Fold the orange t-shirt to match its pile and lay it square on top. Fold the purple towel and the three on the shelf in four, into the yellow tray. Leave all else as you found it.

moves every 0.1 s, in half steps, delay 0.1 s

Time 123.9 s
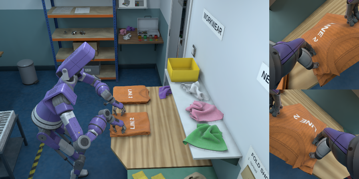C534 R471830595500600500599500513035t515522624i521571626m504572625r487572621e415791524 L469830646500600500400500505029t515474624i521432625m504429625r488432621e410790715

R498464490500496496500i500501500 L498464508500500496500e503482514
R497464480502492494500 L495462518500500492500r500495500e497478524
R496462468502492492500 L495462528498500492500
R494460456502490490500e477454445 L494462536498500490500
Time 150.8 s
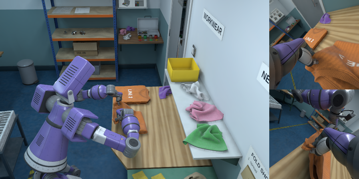C534 R473799594492598520463478590001t516534625i522550626m508550625r487548622e497764490 L471799647501600502461502408003t516467625i522449626m504450626r487452622e389776637

R524432499510500504500 L521432502507508496500
R523434501510500504500 L521432502507508496500
R520438501508500503500 L520438501507508496500
R518446499507500504500 L517446500507508496500e514466506
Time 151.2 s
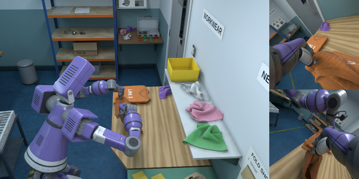C534 R478785594489596527463471588001t516534625i522550626m508550625r487548622e498759488 L476785647504600507456508411002t517467625i522449626m504450626r487452622e394769637

R517454498506500503500 L516452499507508496500
R514460500506500503500 L513460499506506497500
R508468500504500502500 L510468499503504497500
R506482500 L504482502501502499500
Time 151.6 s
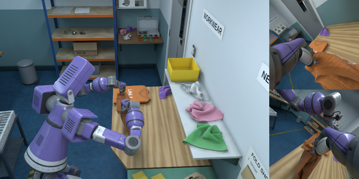C534 R481776594487594531464467587001t516534625i522550626m508550625r487548622e498757488 L479776647507599512452513413002t517467625i522449626m504450626r487452621e397763638

L501494501
hold
hold
hold
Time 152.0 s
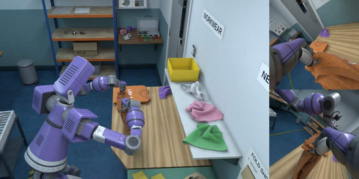C534 R482775594487594531464466587001t516534625i522550626m508550625r487548622e498756488 L479774647507599512451514414002t517467625i522449626m504450626r487453621e397762638

R500498500 L500498500
R500488500501500499500e499496499 L500488500e504500493
R499472499e494494503 L500470500501500499500e508496482
R499456499e491484505 L500454500e506484475
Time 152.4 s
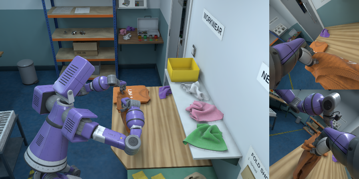C534 R482773594488594532464466587001t516534625i522550626m508550625r487548622e498756488 L479772647507599512451514414002t517467625i522449626m504450626r487453621e398762638

R500444500501500499500e488476508 L499440499501500499500e508472470
R500440500e490472510 L499438499501500499500e508464470
R499446499e489470505 L500446500e502462473
R499448499501500499500e487464504 L500448500503500500500e499458473
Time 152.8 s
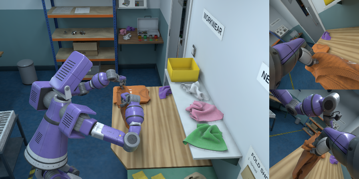C534 R482761594488594533463465586001t516534625i522550626m508550625r487548622e496752489 L479760647508599513452515414002t517467625i522449626m504450626r487453621e399757632

R500454500e486464502 L499452499e496458473
R500458500e484464504 L499456499501500499500e494458473
R500460500e482466504 L500460500e492456472
R499456499e480464505 L500458500e494454467
